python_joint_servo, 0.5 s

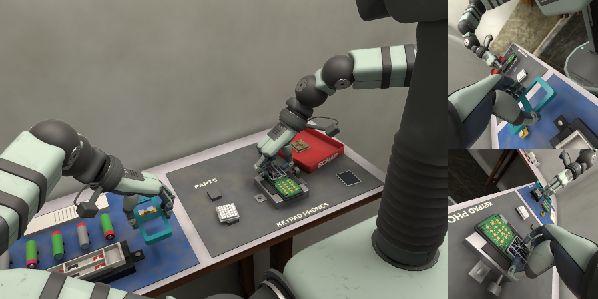R joints 124 40 64 107 37 -34 -95, 450 -72 33, 0 3 -100, 1 100 3, 21, tips 14 15 91, 14 61 92, 5 37 57, -8 34 52. L joints 148 59 47 111 52 -51 -114, 403 223 79, 0 0 -100, 0 100 0, 46, tips 13 -9 105, 17 -67 105, 3 -68 106, -11 -68 102. Torso joints 529. Base. Camera -126 277 569, 76 -31 -57, -43 -90 -8
right.servo_j([2.161, 0.699, 1.112, 1.859, 0.644, -0.594, -1.664])
right.gripper.move(0.021)
right.move_thumb(0.014, 0.015, 0.091)
right.move_index(0.014, 0.061, 0.092)
right.move_middle(0.005, 0.037, 0.057)
right.move_ring(-0.008, 0.034, 0.052)
left.servo_j([2.588, 1.022, 0.814, 1.930, 0.900, -0.892, -1.982])
left.gripper.move(0.046)
left.move_thumb(0.013, -0.009, 0.105)
left.move_index(0.017, -0.067, 0.105)
left.move_middle(0.003, -0.068, 0.106)
left.move_ring(-0.011, -0.068, 0.102)
torso.move(0.529)
base.move(0.000, 0.000, 0.000)

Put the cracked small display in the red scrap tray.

right.servo_j([2.199, 0.701, 1.119, 1.847, 0.660, -0.636, -1.652])
right.gripper.move(0.006)
right.move_thumb(0.014, 0.020, 0.090)
right.move_index(0.015, 0.056, 0.091)
right.move_middle(0.005, 0.037, 0.055)
right.move_ring(-0.008, 0.034, 0.049)
left.gripper.move(0.031)
left.move_thumb(0.012, -0.024, 0.103)
left.move_index(0.017, -0.060, 0.105)
left.move_middle(0.004, -0.062, 0.105)
left.move_ring(-0.010, -0.066, 0.102)
